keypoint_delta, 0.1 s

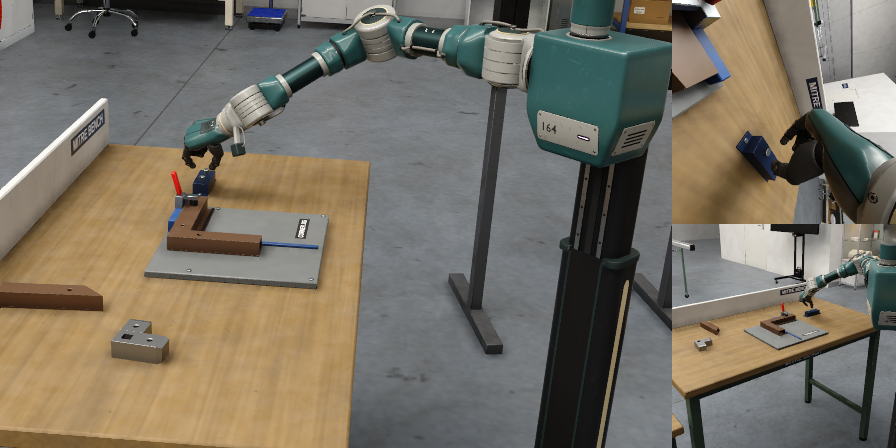R -265 724 2143, -6 84 54, -100 -5 -3, 16, tips 15 25 125, 15 68 125, 6 44 74, -10 40 66, -21 39 60. Base. Camera 793, 2 37 93, 100 -5 0

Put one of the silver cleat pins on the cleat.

R499519504496500499505501500t500504500i499499500m500500500r500500500l500500500 B500500500
